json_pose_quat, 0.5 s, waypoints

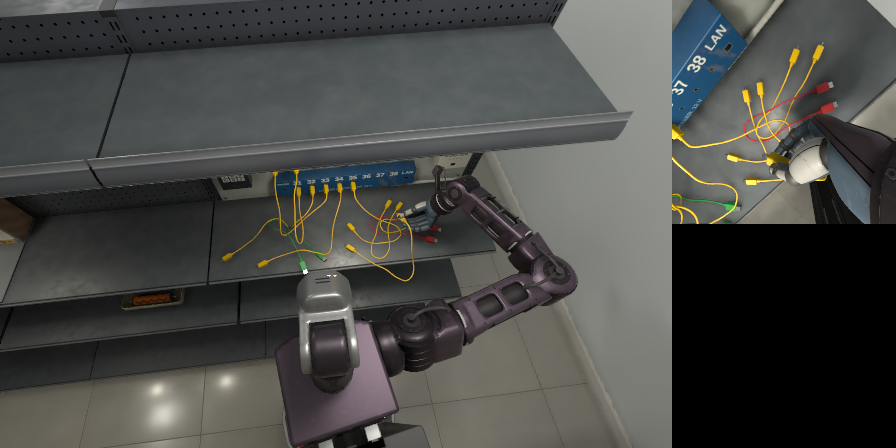R 410 -316 1177, 21 86 -46, 4 -48 -88, 8, tips 14 30 104, 18 51 106, 3 50 106, -11 41 101, -23 45 92. Base. Camera -15 6 2001, 48 -13 -87, -28 -96 -1
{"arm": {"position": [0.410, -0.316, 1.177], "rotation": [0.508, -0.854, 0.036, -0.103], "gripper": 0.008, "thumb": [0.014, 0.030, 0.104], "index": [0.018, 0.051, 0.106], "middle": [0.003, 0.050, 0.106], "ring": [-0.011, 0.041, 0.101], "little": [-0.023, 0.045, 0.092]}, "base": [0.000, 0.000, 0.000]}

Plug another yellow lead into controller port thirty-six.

{"arm": {"position": [0.501, -0.268, 1.138], "rotation": [0.720, -0.662, 0.147, -0.151], "gripper": 0.000, "thumb": [0.015, 0.051, 0.095], "index": [0.017, 0.039, 0.101], "middle": [0.003, 0.043, 0.103]}}
